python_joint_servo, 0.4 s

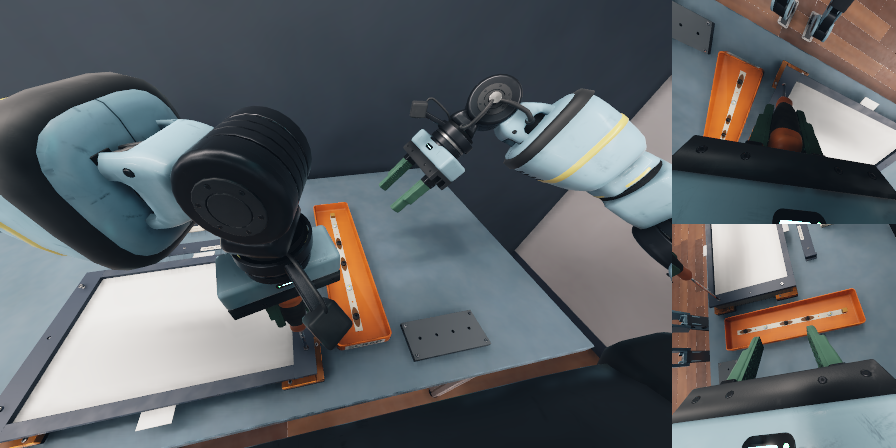R joints 106 53 -67 96 -65 78 133, 521 -190 214, 1 65 -76, 100 0 1, 62. L joints 126 17 -82 122 105 -94 -61, 321 17 199, 0 0 -100, -22 97 0, 29. Torso joints 427. Base. Head -10 45. Camera 183 -15 489, 70 -13 -70, -18 -98 0
right.servo_j([1.842, 0.918, -1.170, 1.681, -1.129, 1.365, 2.324])
right.gripper.move(0.062)
left.servo_j([2.195, 0.292, -1.433, 2.122, 1.830, -1.634, -1.065])
left.gripper.move(0.029)
torso.move(0.427)
base.move(0.000, 0.000, 0.000)
head.move(-0.178, 0.780)

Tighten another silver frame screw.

right.servo_j([1.841, 0.917, -1.171, 1.678, -1.129, 1.364, 2.322])
left.servo_j([2.120, 0.266, -1.375, 2.116, 1.783, -1.709, -2.017])
left.gripper.move(0.000)
